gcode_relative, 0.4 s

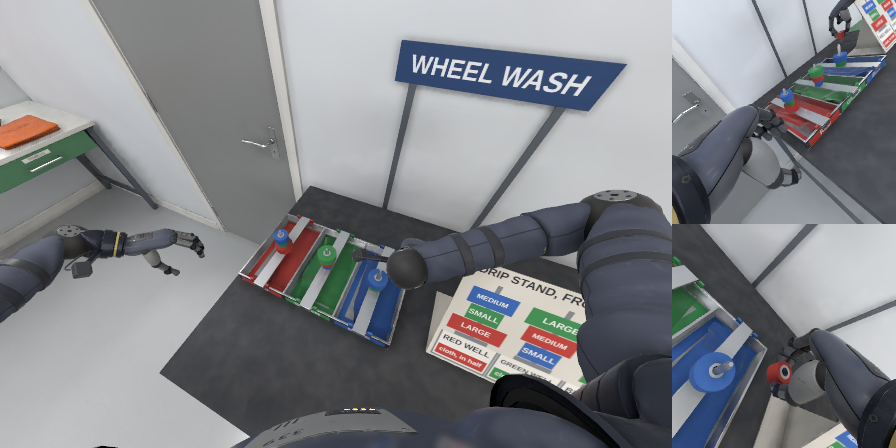R 410 -249 161, -1 -23 -97, 87 -49 10, 27, tips 15 24 124, 24 66 125, 6 66 125, -10 43 56, -22 42 51. L 503 342 167, -10 -34 -93, -50 83 -25, 60, tips 15 -9 124, 21 -84 125, 4 -84 125, -13 -84 122, -27 -86 109. Base. Head -8 50. Camera 126 -11 715, 64 -9 -77, -14 -99 0

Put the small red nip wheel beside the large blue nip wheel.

T1 G91 G1 X8.6 Y47.9 Z9.5 A0.0 B0.0 C0.0 S12.1
T2 G91 G1 X0.0 Y0.0 Z0.0 A0.0 B0.0 C0.0 S59.6
